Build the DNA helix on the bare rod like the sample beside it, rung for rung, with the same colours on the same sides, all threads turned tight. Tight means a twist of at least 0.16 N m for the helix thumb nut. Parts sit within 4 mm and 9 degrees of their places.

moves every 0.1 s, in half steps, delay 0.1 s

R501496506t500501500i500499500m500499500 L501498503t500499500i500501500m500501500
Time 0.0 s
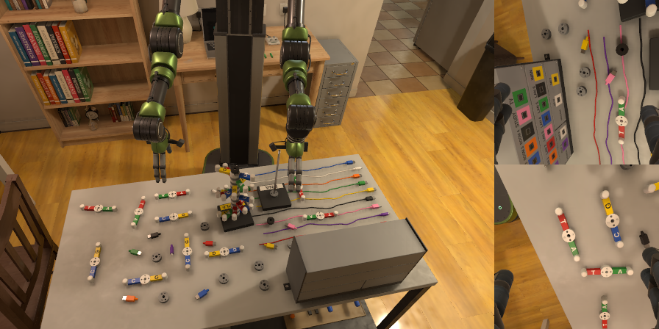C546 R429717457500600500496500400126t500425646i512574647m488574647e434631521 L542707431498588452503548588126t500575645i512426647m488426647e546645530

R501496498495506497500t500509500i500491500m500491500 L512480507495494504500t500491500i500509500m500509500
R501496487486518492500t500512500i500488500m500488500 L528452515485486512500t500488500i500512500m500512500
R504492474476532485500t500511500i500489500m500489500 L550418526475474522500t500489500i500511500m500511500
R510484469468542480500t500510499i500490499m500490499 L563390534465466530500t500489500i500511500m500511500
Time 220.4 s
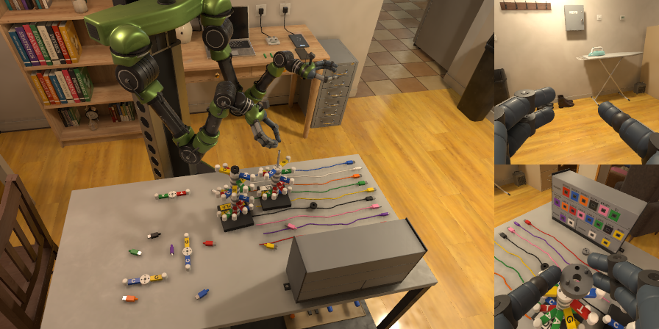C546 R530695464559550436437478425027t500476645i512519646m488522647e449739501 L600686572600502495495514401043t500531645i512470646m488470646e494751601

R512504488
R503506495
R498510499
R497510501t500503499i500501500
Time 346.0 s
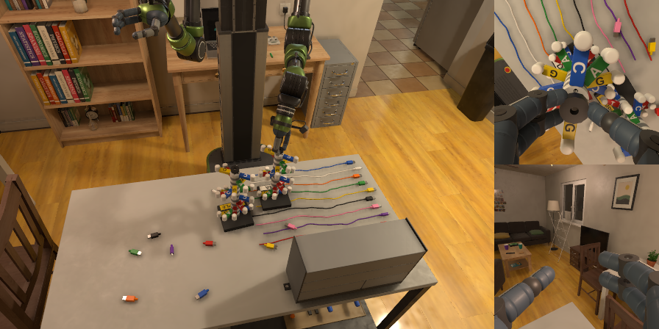C546 R422597463458502409410486541044t500469646i512530647m488530646e445661572 L533700461500600500451500413019t500518643i512483645m488481645e553648563

L501498506500624500500
L501498506500630500500t500480492i500515495m500517494
L500498507501632503500t500481492i500514495
L500498507501632503500i500513495m500516494
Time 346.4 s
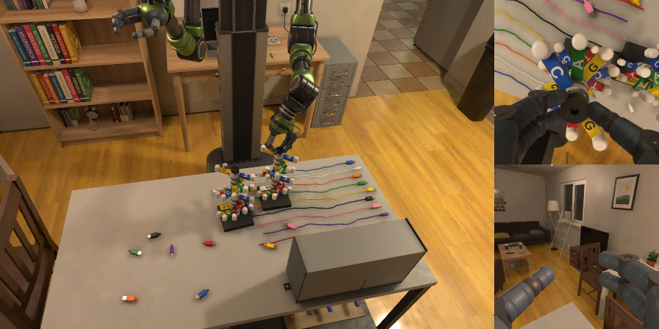C546 R422596463458502409410486541044t500469646i512530647m488530646e445661572 L533700462501600500405501469019t500518643i512483645m488482645e556641554

L500498507501632503500t500482493i500513496m500515495
L500498507502612501500t500490497i500507498m500509498
L500496507502568501500t500499500i500501500m500501500
L501498506502510501500t500501500i500499500m500499500
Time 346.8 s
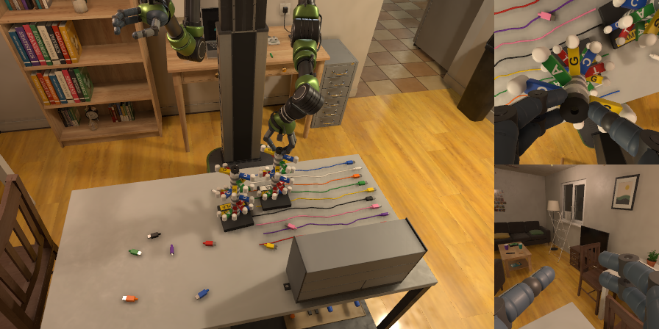C546 R422597463458502409410486541044t500469646i512530647m488530646e445661572 L533700462501600499406501535021t500519644i512482646m488481646e555628541

L502498504500450500500t500502500i500498500m500498500
L503498502500408500500t500503500i500498500m500498500
L502498504499388502500
L502498501499382502500i500499499m500499499
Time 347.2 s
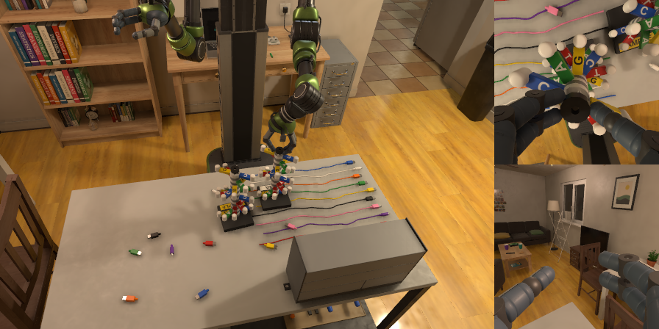C546 R422596463458502409410486541044t500469646i512530647m488530646e445661572 L533700462501600500400501495026t500522644i512479646m488478646e556637549

L502498501499382502500
L501498498497382501500
L502498501497382501500t500499499
L500498500497400501500t500498501i500502501m500502501
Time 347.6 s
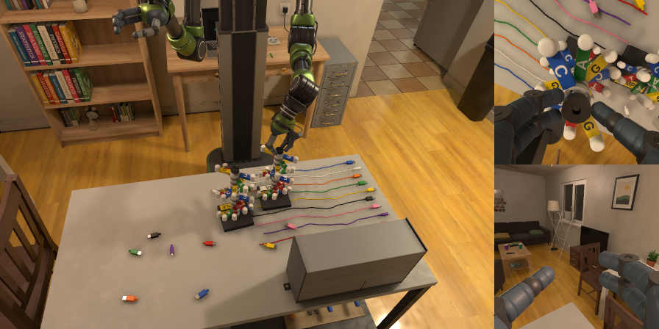C546 R422596463458502409410486541044t500469646i512530647m488530646e445661572 L533700461500600500428501431027t500522644i512479645m488478645e555646560

L501496503497438501500i500501502
Lt500503501i500502501m500503501
L502498504500494500500t500497500i500502500m500503500
Lt500484494i500512496m500512496
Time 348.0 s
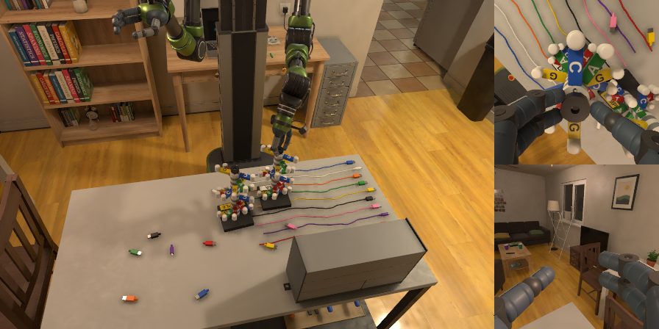C546 R422596463458502409410486541044t500469646i512530647m488530646e445661572 L533700461500600499449500414025t500523645i512481646m488480646e554648563

Lt500473488i500519492m500519492
Lt500476489m500518493
L501498503t500480491i500515494m500516494
L500498504500520500500t500482493i500513496m500515495
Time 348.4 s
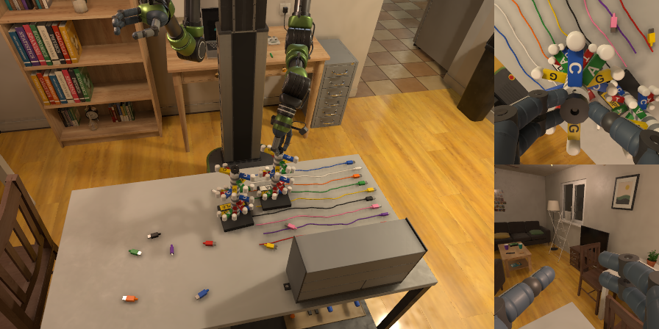C546 R422597463458502409410486541044t500469646i512530647m488530646e445661572 L533700461500600500449500414019t500519644i512483645m488482646e554648563

L500498504500560500500t500483494
L500498504500598500500t500484494i500512496m500514495
L499498506500620500500t500484494i500511496m500513496
L499498506499628502500t500485495i500510497m500511496
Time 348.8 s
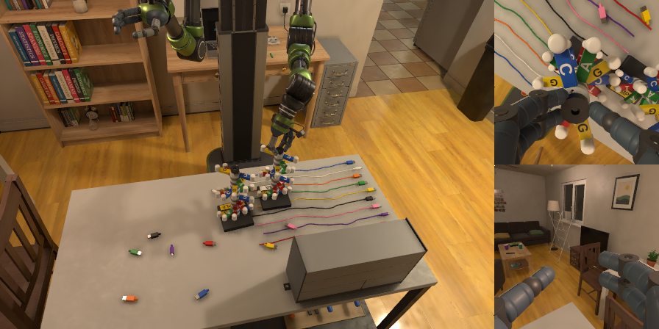C546 R422596463458502409410486541044t500469646i512530647m488530646e445661572 L533700461501600500416501446020t500519644i512483646m488482646e555644558

L500498507501628503500t500489496i500507497m500509497
L500498507502628501500
L500498507502628501500t500488496i500508497
L500498507502608501500t500493498i500505499m500505499
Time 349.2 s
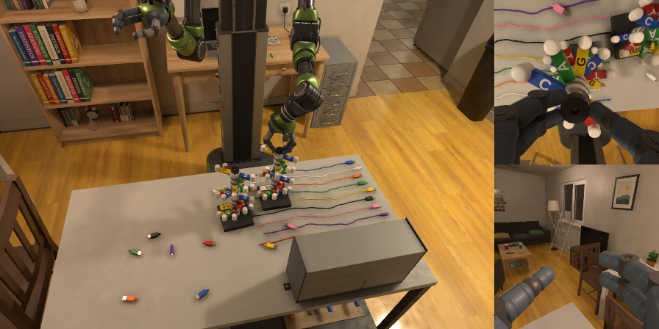C546 R422596463458502409410486541044t500469646i512530647m488530646e445661572 L533700462501600500402501520020t500520644i512482645m488482646e556632544

L500498507501566503500t500499500i500501500m500501500
L501498506500508500500t500501500i500499500m500499500
L502498504500446500500t500503500i500498500m500498500
L502500504500402500500t500504500i500497500m500497500
